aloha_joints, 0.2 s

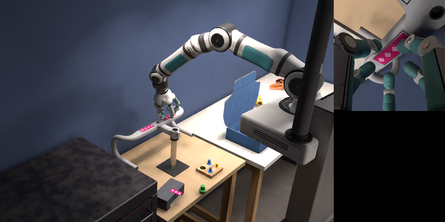R joints -12 69 64 -26 51 40, 723 51 239, 4 -34 -94, 98 -18 11, 44, tips 0 -30 147, 29 -8 147, 18 24 147, -18 24 147, -28 -9 146. Torso joints 970. Base. Camera -637 1321 1251, 65 -60 -47, -66 -75 4
[-0.204, 1.207, 1.122, -0.450, 0.888, 0.702, 0.28, 0.000, -0.030, 0.147, 0.029, -0.008, 0.147, 0.018, 0.024, 0.147, -0.018, 0.024, 0.147, -0.028, -0.009, 0.146, 0.970, 0.000, 0.000, 0.000]

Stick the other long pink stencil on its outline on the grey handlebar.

[-0.216, 1.198, 1.127, -0.448, 0.899, 0.709, 0.28, 0.000, -0.031, 0.147, 0.051, -0.015, 0.152, 0.017, 0.024, 0.147, -0.018, 0.024, 0.147, -0.028, -0.009, 0.146, 0.970, 0.000, 0.000, 0.000]
